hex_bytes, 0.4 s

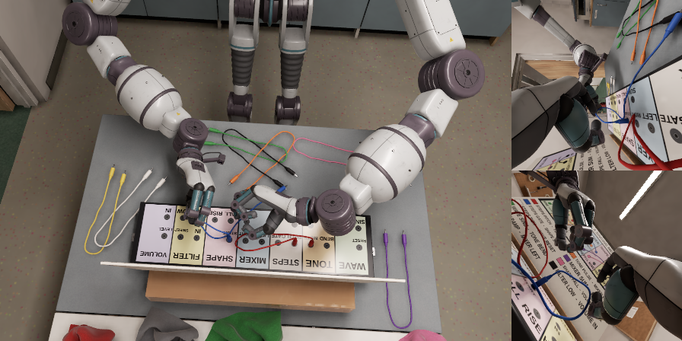R -126 1036 342, -17 36 -92, 36 -84 -40, 12, tips 24 35 133, 26 81 135, 8 54 93. L -15 1045 349, -73 55 -41, 56 14 -81, 7, tips 24 -39 133, 26 -78 136, 8 -54 93. Base. Camera 1194, 2 90 43, 100 -3 0

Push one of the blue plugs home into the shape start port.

81180680B80D80C7E6E528008008008008008008008008008307E97BB7BA8C57E7E8680081D8007FE7D27FB800800800800800800
